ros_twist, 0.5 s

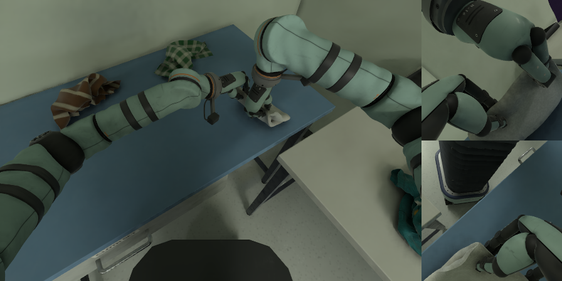R 505 -143 887, 28 -45 -85, -44 72 -53, 5, tips 12 24 106, 18 41 105, 6 43 104. L 573 -98 889, 29 -45 -84, -45 71 -54, 4, tips 13 -28 105, 19 -45 106, 3 -43 106. Base. Head 0 48. Camera 167 -1 1297, 52 0 -86, 0 -100 0

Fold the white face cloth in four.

right_twist: {linear: {x: -0.035, y: 0.050, z: -0.054}, angular: {x: -0.04, y: -0.03, z: 0.00}}
right_gripper: {position: 0.000}
right_thumb: {thumb_x: 0.000, thumb_y: 0.000, thumb_z: 0.000}
right_index: {index_x: 0.000, index_y: 0.000, index_z: 0.000}
right_middle: {middle_x: 0.000, middle_y: 0.000, middle_z: 0.000}
left_twist: {linear: {x: -0.033, y: 0.050, z: -0.055}, angular: {x: -0.03, y: -0.03, z: 0.00}}
left_gripper: {position: 0.000}
left_thumb: {thumb_x: 0.000, thumb_y: 0.000, thumb_z: 0.000}
left_index: {index_x: 0.000, index_y: 0.000, index_z: 0.000}
left_middle: {middle_x: 0.000, middle_y: 0.000, middle_z: 0.000}
cmd_vel: {linear: {x: 0.000, y: 0.000}, angular: {z: 0.000}}
head: {pan: 0.00, tilt: 0.00}
